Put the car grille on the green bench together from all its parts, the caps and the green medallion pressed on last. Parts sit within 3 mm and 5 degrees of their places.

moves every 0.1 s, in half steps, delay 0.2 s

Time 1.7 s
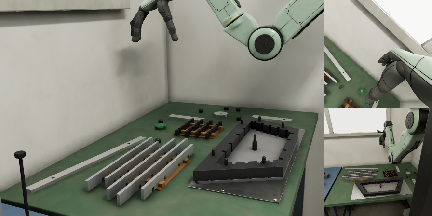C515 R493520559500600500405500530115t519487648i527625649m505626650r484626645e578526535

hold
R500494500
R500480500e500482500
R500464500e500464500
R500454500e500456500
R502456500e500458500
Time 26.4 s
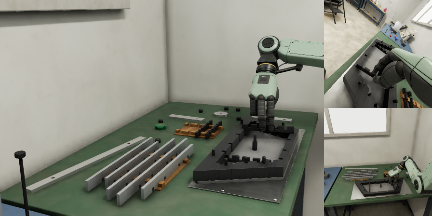C515 R580589530499600494457494410001t519544648i531564650m508565650r486552567e661532517

R496502494502500502500
R496502494
R500508498498500498500
R502510500496500496500
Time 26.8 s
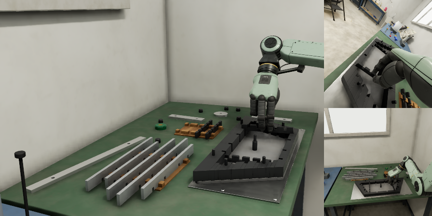C515 R580589529496600496457495410001t520544648i531565650m508565650r486552567e663532516

R502508500
hold
hold
hold
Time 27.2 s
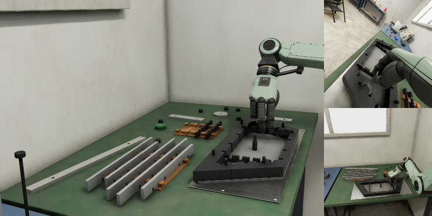C515 R580591529498600494457494410001t520544648i531565650m508565650r486552567e662532516

R500506500
R500514500t503513496i498492497m499494497
R500518500t501504499i499497499m500498499
R500516500t500499500i500501500m500501500
R500510500
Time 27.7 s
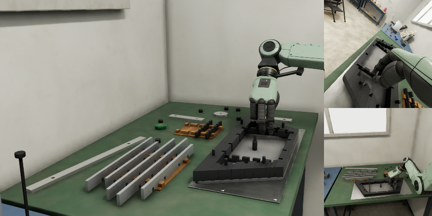C515 R580593529498600494457494410002t520544648i531565650m508565650r486552567e662532516

R500504500i500501500m500501500
R500502500t500500499i500501500m500501500
R500500500t500497500i500503500m500503500
R500492500t500494500i500507500m500507500r500498503
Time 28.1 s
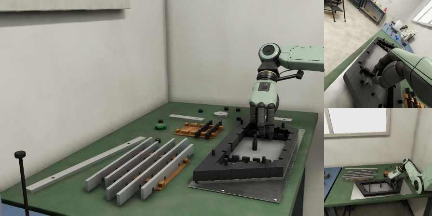C515 R580595529498600494457494410005t519542648i532566651m508567650r486552567e662532517

R498484500500502500500r500497507
R492474504500508498500t500497501i499505500r500497508
R482464512500516498500t500501501i499501500m500501500r500498508
R466458522502532500500t500502500r500499506
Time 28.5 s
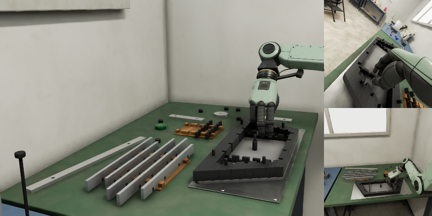C515 R580594529498600494456494410016t519537648i532572650m508572650r486550570e662532516

R452460532502546500500t500503500r500500504
R440468538502558500500
R434476542502564500500t500501500
R432486544502566498500
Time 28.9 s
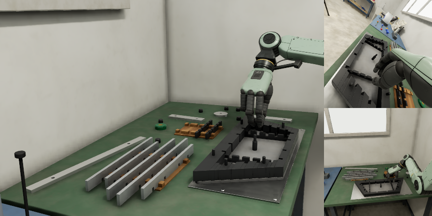C515 R573585534498600496437496423016t519538649i531573650m508574650r486548579e661532517

R430494544502566498500
R430500544504566500500
R430504544504566500500
R432510542502566500500
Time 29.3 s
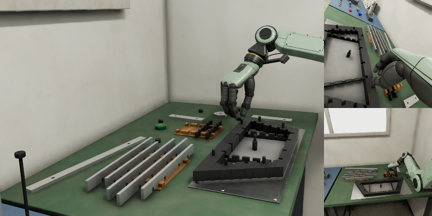C515 R558582544499600497407498462015t519539649i531573650m508574650r486548579e658530517

R434520542502564500500
R436530540504560500500
R442534536504554500500
R458528526504540500500
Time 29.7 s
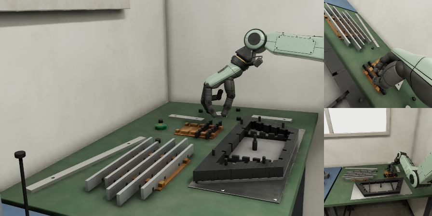C515 R543584554500600498401500511015t519539649i531573650m508574650r486548579e651526518

R474520516504526500500
R488510508502512500500
hold
hold
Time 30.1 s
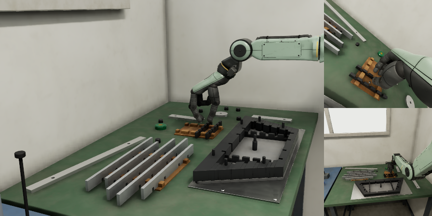C515 R534590560500600499409501541015t519539649i531573650m508574650r486548579e641520518

hold
hold
R500512500502502500500
R502522500
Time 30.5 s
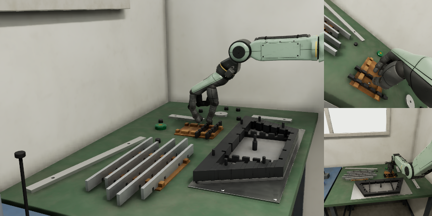C515 R533590560500600499409500542015t519539649i531573650m508574650r486548579e640520518

R502526500
R500524500
R500518500
R500512500t500502500i500497500m500498500
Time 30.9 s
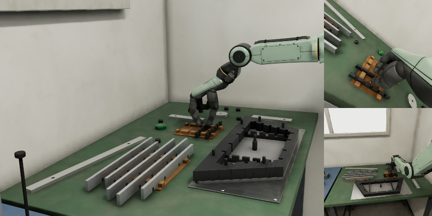C515 R533594561500600500410500543015t519539649i531573650m508574650r486548579e640519518

R500508500t500505500i500493500m500494500
Rt500505500
Rt500505500i500493500m500494500
Ri500495499m500494499
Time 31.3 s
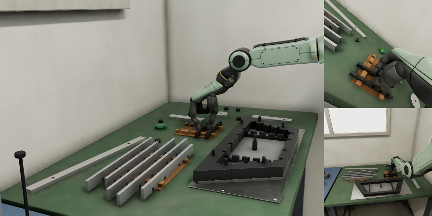C515 R533598561500600500410500543011t519541649i531571651m508572650r486548579e639518519

R502502500t500500499i500498499m500497500
R502502500t501508498i499494498m500497498r500500499
Rt501515495i498492497m499495497r500500497
Rt502520493i497489496m499492495r500500496
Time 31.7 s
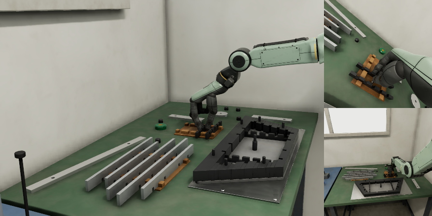C515 R533598561500600500410500543004t519543649i531566651m508566651r486548579e639518519

hold
R502494500t502518494i498488496m499491496r500500497
R502484500r500500497
R500464500r500500497
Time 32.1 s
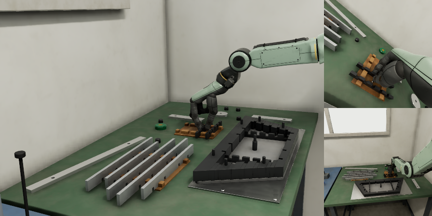C515 R533598561500600500410500543001t519545648i531566651m508566650r486548576e639518519

R500444498r500501497
R500426498r500501497
R500422500
R500438500r500501497
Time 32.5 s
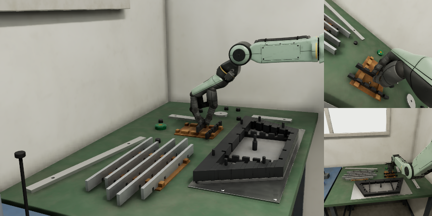C515 R533590561500600500410500543001t519545649i532565651m508566650r486549572e641520518

R498460500
R498480500
Rr500502499
hold
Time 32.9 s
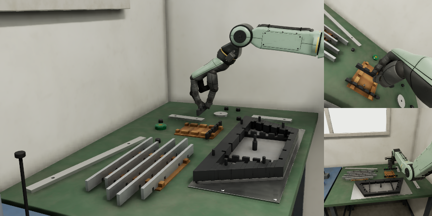C515 R534577560500600500410500543001t519545649i532565651m508566650r486550569e642521517

hold
B496500500
B487500500
B478500500
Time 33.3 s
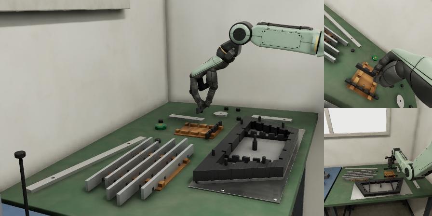C515 R533576560500600500410500543001t519545649i532565651m508566650r486552568e642521517

R506494498500500502500 B477500500
B485500500
hold
hold
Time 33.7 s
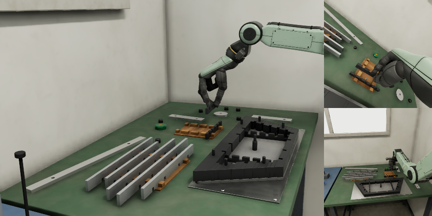C515 R542576558500600500410500543001t519545649i532565651m508566650r486552568e649521515

R494512496500508498500 B500500500
R510504484500516500500
R528498470500528500500
R534500460502540500500
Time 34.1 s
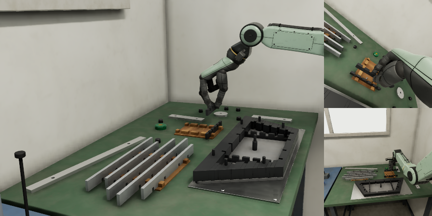C515 R542578557500600500412500547001t519545649i532565651m508566650r486552568e651521514

R532510452502550500500
R532516450500554498500
R534514448500558498500
R540510444502560498500
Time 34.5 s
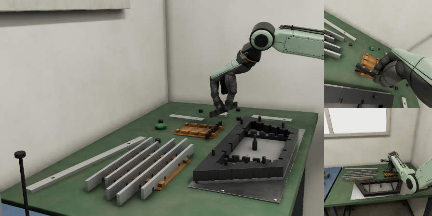C515 R549578548500600500431499572001t519545649i532565651m508566650r486552568e655526506

R544510442502560496500
R544512440500562496500
R540512442500562498500t503518493i496488495m500492496
R538514444500562498500
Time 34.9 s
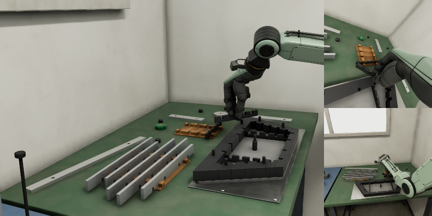C515 R558581536501600501470500595001t519545649i532565651m508566650r486552568e656528498

R540512444498560496500
R540510444498558496500
R536512452500552496500
R528512462500542498500
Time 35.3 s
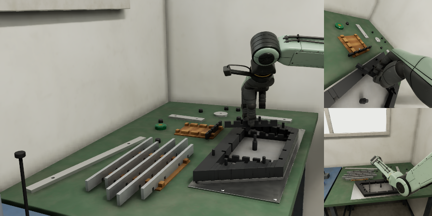C515 R567584523501600500516500599001t519544648i530564650m509566650r486552568e652525491

R518512474498526498500
R508508488498514498500
R504504496
R502502498
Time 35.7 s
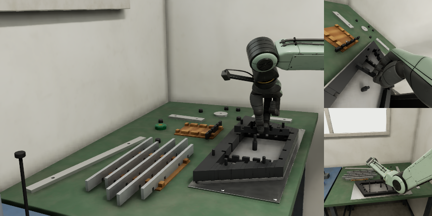C515 R572586516502600500541500591001t519544648i530564650m509566650r486552568e648523488

hold
hold
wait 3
R504496500502506500500
R508494498504510500500
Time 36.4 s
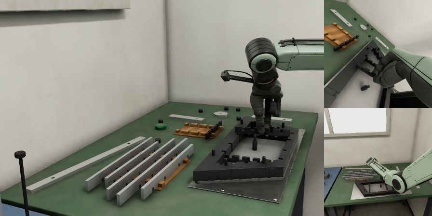C515 R572587515502600499543500590001t519544648i530564650m509566650r486552568e647522488

R506504498502508498500
R502516498t504519494i498489496
R498516500498500498500
R498512500
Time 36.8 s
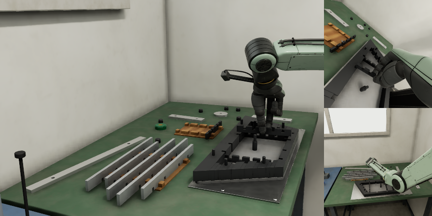C515 R573586515503600501547498588001t519544648i530564650m509566650r486552568e647522488

R500506504
R504504506
R504504506
R504504506
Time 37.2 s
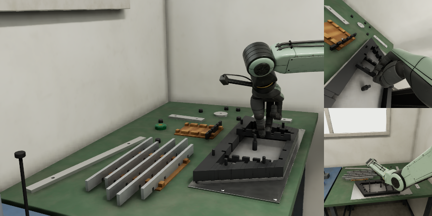C515 R573589515503600500547499588001t519545649i531564651m509566650r486552568e645521488

R500506506502500504500
R498506506504500508500
R496502500504500508500
R498500496
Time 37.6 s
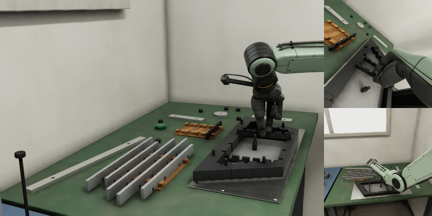C515 R573589516502600500547499588001t519544649i531564651m509566650r486552568e647522489

R496500494502500502500
R496502494502500502500
R498508498500500498500
R500512502496500496500
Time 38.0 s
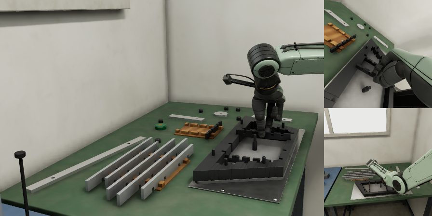C515 R573590516499600502547498588001t519544649i531565651m509566650r486552568e648523488

hold
R500502500500500498500
hold
hold
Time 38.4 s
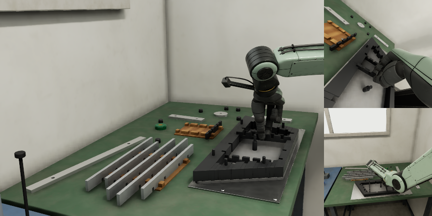C515 R573591516500600501547499588001t519545649i531565651m509566650r486552568e647522488

R500508500
R500516500t503514496i498491497m499494498
R500518500t501505499i499497499m500498499
R500516500t500499500i500501500m500501500
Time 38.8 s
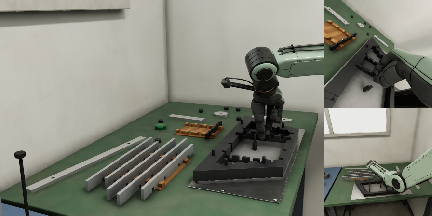C515 R573592516501600502547498588001t519545649i531565651m509566650r486552568e647522488

R500510500
R500506500t500499500i500501500
Ri500501500m500501500
R500500500t500497500i500503500m500503500
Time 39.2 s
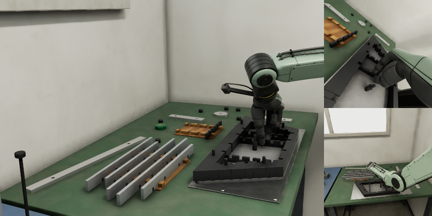C515 R573596516501600502547498588005t519543649i531566651m509567650r486552568e646521488

R500494500t501493499i499508499m500507499r500498503
R500488500i500507499r500497507
R500474500t500497500m500503500r500497508
R502462500t500501501r500498508
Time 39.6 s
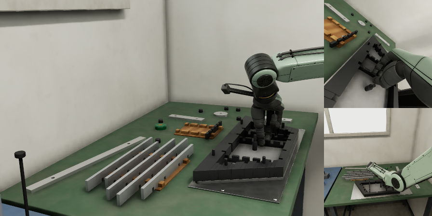C515 R573595516501600502547498588010t519540649i531569651m509570650r486552568e646521488

R502454500t500502500
R500452500t500502500r500500503
R500462500i500499500r500500502
R500474500
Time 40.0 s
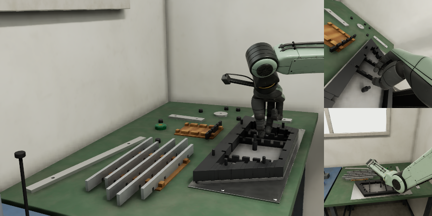C515 R573588516501600502547498588017t519538649i531574650m509574650r486548578e648522488

R500486500
hold
hold
hold
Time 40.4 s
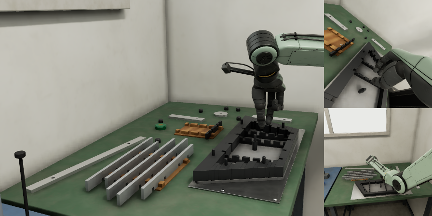C515 R573581516501600502547498588016t519539649i531573650m509573650r486548580e648523488

B503500500
B513500500
B527500500
B539500500
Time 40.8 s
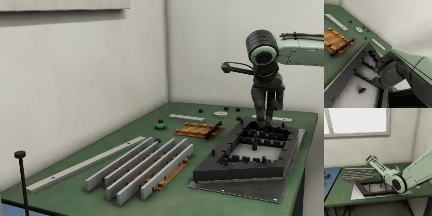C515 R572581516501600502547498588016t519539649i531573650m509573650r486548580e647522488

R490508504 B547500500
B550500500
B548500500
B542500500
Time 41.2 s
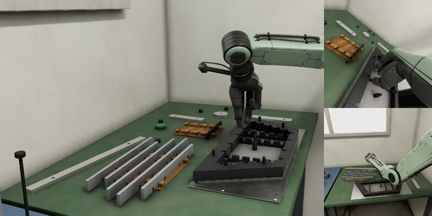C515 R555581522501600502547498588016t519539649i531573650m509573650r486548580e633523493

B533500500
B520500500
hold
hold
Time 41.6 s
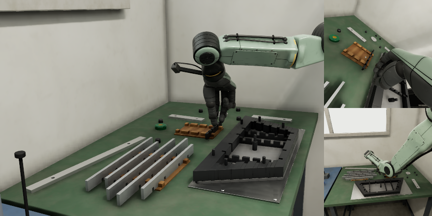C515 R538582527501600502547498588016t519539649i531573650m509573650r486548580e614522499

hold
hold
hold
hold
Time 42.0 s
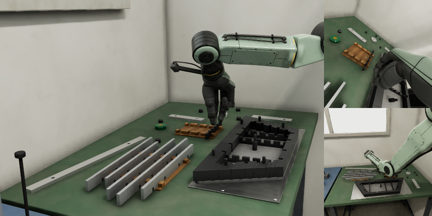C515 R539581527501600502547498588016t519539649i531573650m509573650r486548580e613522499

hold
hold
R504500504500492500500
R502504512500480500500
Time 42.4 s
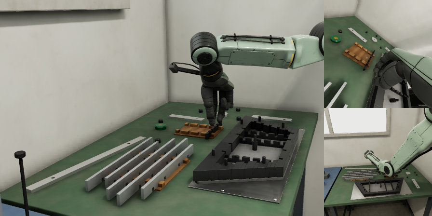C515 R538581527501600502547498588016t519539649i531573650m509573650r486548580e613522499

R500508524500464500500
R502510534500450500500
R506510540500440500500
R508512542500436502500
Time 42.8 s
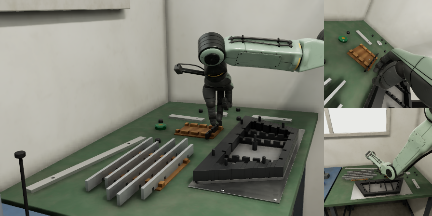C515 R538583530501600502528498596015t519539649i531573650m509573650r486548580e618526500

R508514544500434502500
R506514544498432502500
R504512542498434500500
R504512542500436502500
